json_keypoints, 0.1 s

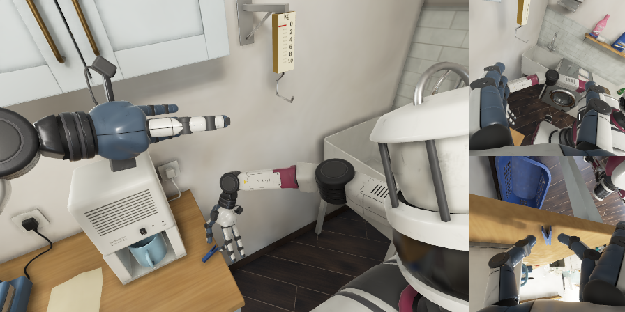R 592 137 29, -21 50 -84, -92 -39 0, 36, tips 0 -27 145, 23 103 129, 0 26 146, -23 100 132. L 437 150 580, 24 -93 -28, -91 -31 27, 126, tips 0 76 145, 23 -74 147, 0 -74 147, -23 -74 147. Camera 81 222 754, 76 -30 -58, -43 -89 -11
{"right": {"points": [617.8, 77.0, 129.6, 617.6, 148.0, 28.9, 566.5, 126.2, 29.0], "thumb": [0.0, -27.2, 145.0], "index": [23.0, 102.6, 129.1], "middle": [0.0, 26.0, 146.5], "ring": [-23.0, 99.6, 131.8]}, "left": {"points": [408.2, 262.2, 613.8, 370.1, 127.6, 600.2, 503.1, 173.2, 560.6], "thumb": [0.0, 75.7, 144.9], "index": [23.0, -74.1, 146.5], "middle": [0.0, -74.1, 146.5], "ring": [-23.0, -74.1, 146.5]}}

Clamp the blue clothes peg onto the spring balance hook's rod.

{"right": {"points": [617.7, 77.0, 123.6, 617.7, 148.0, 23.0, 566.4, 126.1, 23.0], "thumb": [0.0, -27.3, 144.9], "index": [23.0, 102.5, 129.2], "middle": [0.0, 26.5, 146.8], "ring": [-23.0, 104.0, 127.5]}, "left": {"points": [408.2, 262.2, 613.9, 370.1, 127.7, 600.3, 503.1, 173.3, 560.7]}}
